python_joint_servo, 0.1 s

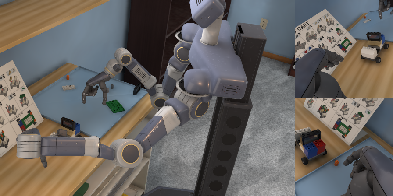R joints 21 22 -31 116 24 -93 23, 464 -85 120, -3 35 -94, 99 11 1, 49, tips 15 3 124, 15 90 126, 7 44 74, -10 40 66, -21 39 59. L joints 42 73 -38 33 90 -101 -67, 583 337 170, -11 -34 -94, -50 83 -24, 96, tips 15 12 123, 21 -106 124, 4 -106 125, -13 -107 122, -28 -104 102. Torso joints 488. Base. Camera 258 1388 1098, -1 -85 -53, -99 -5 11
right.servo_j([0.366, 0.392, -0.534, 2.026, 0.416, -1.623, 0.398])
right.gripper.move(0.049)
right.move_thumb(0.015, 0.003, 0.124)
right.move_index(0.015, 0.090, 0.126)
right.move_middle(0.007, 0.044, 0.074)
right.move_ring(-0.010, 0.040, 0.066)
right.move_little(-0.021, 0.039, 0.059)
left.servo_j([0.727, 1.282, -0.656, 0.571, 1.577, -1.766, -1.175])
left.gripper.move(0.096)
left.move_thumb(0.015, 0.012, 0.123)
left.move_index(0.021, -0.106, 0.124)
left.move_middle(0.004, -0.106, 0.125)
left.move_ring(-0.013, -0.107, 0.122)
left.move_little(-0.028, -0.104, 0.102)
torso.move(0.488)
base.move(0.000, 0.000, 0.000)

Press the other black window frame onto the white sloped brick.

right.servo_j([0.528, 0.337, -0.465, 2.047, 0.616, -1.702, 0.084])
right.move_thumb(0.015, 0.003, 0.125)
right.move_index(0.015, 0.089, 0.126)
